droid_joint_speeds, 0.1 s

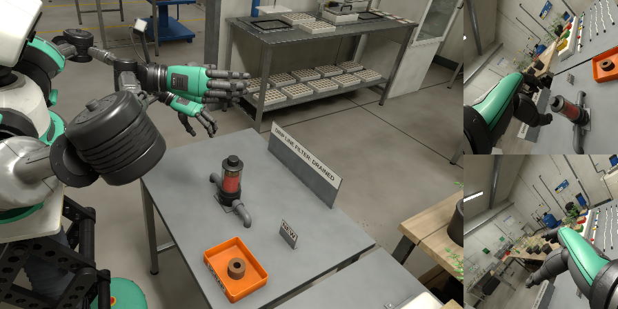R joints 127 33 -104 130 -148 105 2, 475 -55 597, 92 36 -14, 38 -91 15, 96, tips 15 -12 123, 21 106 124, 4 106 125, -13 107 122, -28 104 102. L joints 70 73 -79 129 42 -32 29, 471 134 311, 44 -12 -89, -63 67 -39, 60, tips 16 -9 124, 24 -85 125, 6 -84 125, -10 -40 65, -21 -39 59. Torso joints 386. Base. Camera 241 -728 910, 29 74 -61, 95 -31 8

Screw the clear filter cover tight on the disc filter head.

[0.00, 0.00, 0.00, 0.00, 0.00, 0.00, 0.00, 0.00, 0.000, 0.000, 0.000, 0.000, 0.000, 0.000, 0.000, 0.000, 0.000, 0.000, 0.000, 0.000, 0.000, 0.000, 0.000, -0.21, 0.14, 0.04, 0.19, -0.54, 0.02, 0.37, 0.37, 0.000, 0.000, 0.000, 0.000, 0.000, 0.000, 0.000, 0.000, 0.000, 0.000, 0.000, 0.000, 0.000, 0.000, 0.000, 0.000, 0.000, 0.000, 0.00]
